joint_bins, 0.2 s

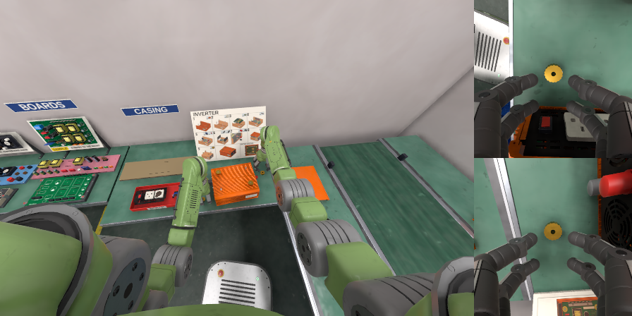R joints -12 42 10 39 145 110 57, 641 -76 863, 0 0 -100, -18 98 0, 36, tips 18 -26 147, 18 26 147, -18 26 147, -18 -26 147. L joints 2 -20 43 84 128 138 -33, 428 207 862, 0 0 -100, 94 35 0, 35, tips 18 25 146, 18 -26 147, -18 -26 146, -18 26 147. Torso joints 765. Base. Head 7 52. Camera 108 9 1605, 61 7 -79, 12 -99 0

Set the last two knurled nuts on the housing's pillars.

128 134 117 121 136 112 136 44 128 135 128 128 121 128 128 121 128 128 136 128 128 132 116 128 139 112 139 46 128 122 128 128 134 128 128 134 128 128 120 128 128 128 128 128 128 128
